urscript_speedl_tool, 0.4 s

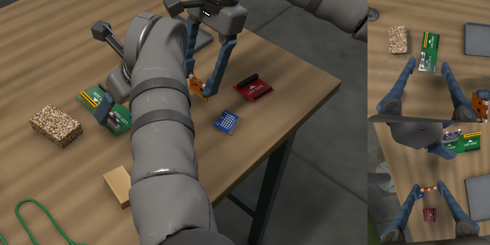R 32 550 600, -19 97 -18, -66 1 75, 50. L -116 591 572, -33 87 38, 76 0 65, 75. Camera 651, 1 75 67, 100 -1 0

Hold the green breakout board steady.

speedl(in_tool([0.000, 0.000, 0.000, 0.00, 0.00, 0.00]), a=5) # right
rq_move(178) # right
speedl(in_tool([-0.037, 0.000, 0.062, 0.00, 0.00, 0.00]), a=5) # left
rq_move(100) # left
